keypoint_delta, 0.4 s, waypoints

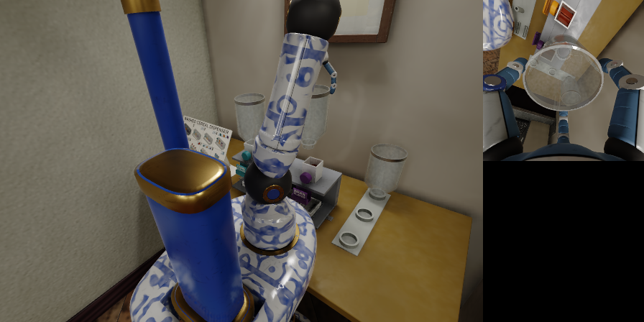R 218 239 820, 2 100 0, 67 -2 74, 115, tips 0 -67 147, 56 32 147, -56 32 147. Base. Camera 716, -4 52 85, 100 8 0

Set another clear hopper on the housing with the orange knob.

R416511525507498511487500489t500514501i481490501m519490501 B500500500
